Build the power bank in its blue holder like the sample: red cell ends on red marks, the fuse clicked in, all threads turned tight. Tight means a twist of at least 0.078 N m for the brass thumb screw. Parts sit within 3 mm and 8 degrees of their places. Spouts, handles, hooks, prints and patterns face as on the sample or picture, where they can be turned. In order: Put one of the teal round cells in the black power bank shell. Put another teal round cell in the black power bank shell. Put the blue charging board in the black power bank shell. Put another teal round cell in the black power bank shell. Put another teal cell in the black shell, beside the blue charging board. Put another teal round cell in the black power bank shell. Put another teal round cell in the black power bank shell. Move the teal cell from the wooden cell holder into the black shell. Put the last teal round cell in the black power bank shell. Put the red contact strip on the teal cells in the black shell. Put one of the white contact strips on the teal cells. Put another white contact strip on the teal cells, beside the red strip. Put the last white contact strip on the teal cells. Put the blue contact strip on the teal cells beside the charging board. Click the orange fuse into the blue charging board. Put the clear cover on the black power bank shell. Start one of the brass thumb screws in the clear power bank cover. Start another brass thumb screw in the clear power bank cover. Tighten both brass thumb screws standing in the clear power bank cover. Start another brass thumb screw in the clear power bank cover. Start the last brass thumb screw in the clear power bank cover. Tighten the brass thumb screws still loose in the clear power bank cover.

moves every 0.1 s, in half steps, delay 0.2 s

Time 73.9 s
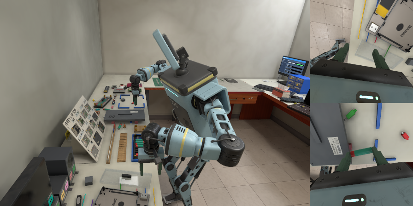C522 R461662627500600501467499594063e513587679 L500657417500600500400500491071e574606398

R495500369499462498500
R501502368500462500500
R507500369498464501500
R515500367498464501500e390550405
R522500368500462500500e395542393
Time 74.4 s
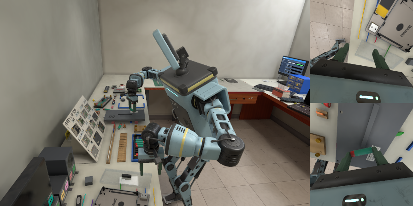C522 R460662591500600500436500577063e481602665 L500657417500600500400500491071e574606398

R527500369499462498500
R533500371499464498500
R536500372497464499500
R536498372498462501500
R536498372500462500500e461512355
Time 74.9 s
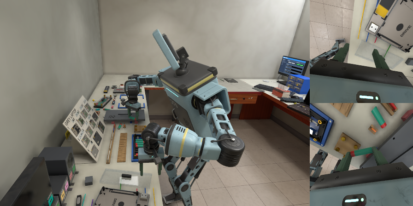C522 R467662555500600500413500550063e456612631 L500657417500600500400500491071e574606398

R537500371499464498500e474504355
R537500371497464499500
R538500373497462499500
R536500372498462501500
R535506375498464501500
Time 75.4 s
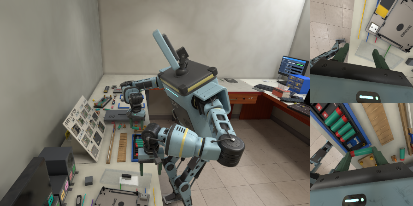C522 R476662520500600500401500517063e450615592 L500657417500600500400500491071e574606398

R533518389497468499500
R528528408497474499500
R514534442498484501500
R505532475500492500500
R501520493
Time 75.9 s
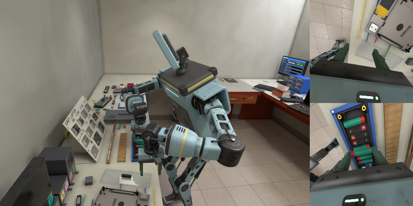C522 R483668492500600501401500490063e457616565 L500657417500600500400500491071e574606398

R499506498497500499500
hold
hold
R498508501501500502500
R498518501e501500497
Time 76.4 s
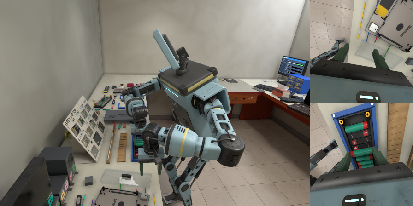C522 R483670492500600500401500489063e458618565 L500657417500600500400500491071e574606398

R500526500501500502500
R500528500
R500526500
R498518501
R500508500
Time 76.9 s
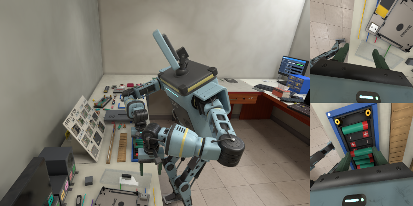C522 R483676492499600500401499489063e459620565 L500657417500600500400500491071e574606398

R500502500
hold
hold
R500500500500500500508
hold
hold
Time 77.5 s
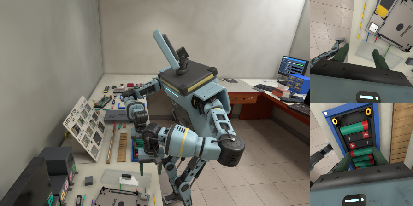C522 R482677492499600500401499489071e459620565 L500657417500600500400500491071e574606398

hold
R500494500
R500482500
R497466504500498500500
R492452511500494500500
R478446530500482500504
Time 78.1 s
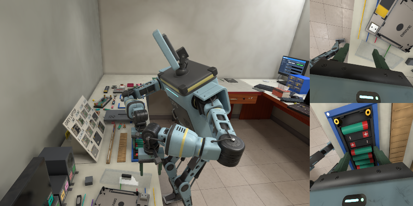C522 R482673492499600500401499488071e458618565 L500657417500600500400500491071e574606398

R458448561500464500500
R443462585498450501500e462466593
R432480598498444501500
R431494603500440500504
R432500602500440500500
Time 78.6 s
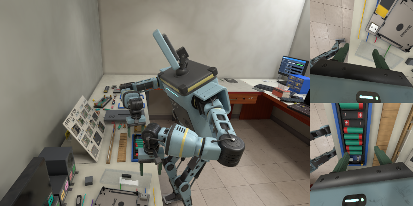C522 R471662510499600499411498455075e450610584 L500657417500600500400500491071e574606398

R430500601501440502500
R430500601501438502500e503478612
R431502603500438500503
R431504603502438499500
R436508596501442502500
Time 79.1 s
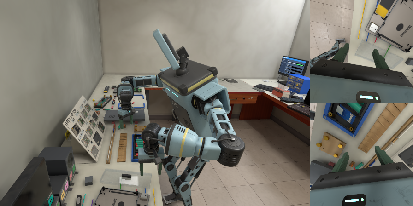C522 R451662541500600499455499411082e450606616 L500657417500600500400500491071e574606398

R443516583501450502500
R458522561501464502500
R477524533500480500500
R491518512500490500500
R497510504
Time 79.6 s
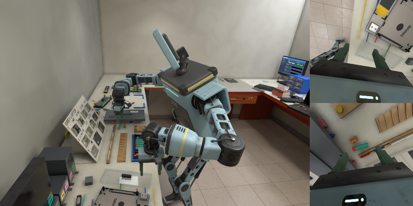C522 R440666558500600499487499401082e456606633 L500657417500600500400500491071e574606398

hold
R500500500
hold
R499504498
R500510500
R500520500502498499492
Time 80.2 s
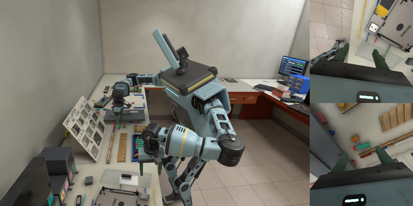C522 R439668558500600500489500401082e457607634 L500657417500600500400500491071e574606398

R500532500500496500500e499504498
R502536499500496500500
R500530500
R500524500
R500518500
